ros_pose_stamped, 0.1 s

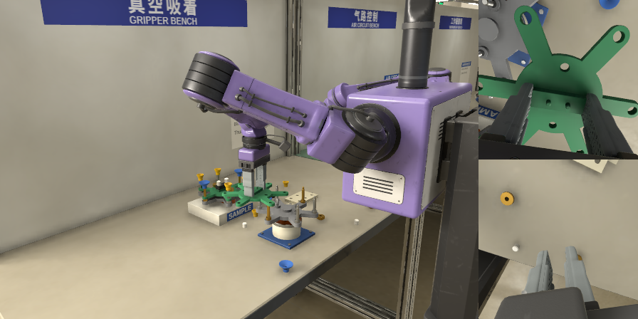R 362 -269 197, 0 0 -100, 49 -87 0, 18. L 412 130 189, 0 1 -100, -17 99 1, 55. Base. Camera -254 926 585, 64 -71 -29, -75 -67 -3
right_pose: {position: {x: 0.3618, y: -0.2686, z: 0.1970}, orientation: {x: -0.967, y: -0.255, z: 0.001, w: 0.001}}
right_gripper: {position: 0.0176}
left_pose: {position: {x: 0.4120, y: 0.1302, z: 0.1892}, orientation: {x: -0.085, y: 0.996, z: 0.004, w: 0.001}}
left_gripper: {position: 0.0552}
base: {forward: 0.0000, left: 0.0000, turn_left: 0.000}

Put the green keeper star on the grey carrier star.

right_pose: {position: {x: 0.3617, y: -0.2684, z: 0.1969}, orientation: {x: -0.967, y: -0.255, z: 0.001, w: 0.001}}
left_pose: {position: {x: 0.3961, y: 0.0609, z: 0.1911}, orientation: {x: -0.024, y: 1.000, z: 0.001, w: -0.002}}
left_gripper: {position: 0.0452}
base: {forward: 0.0001, left: 0.0000, turn_left: 0.000}
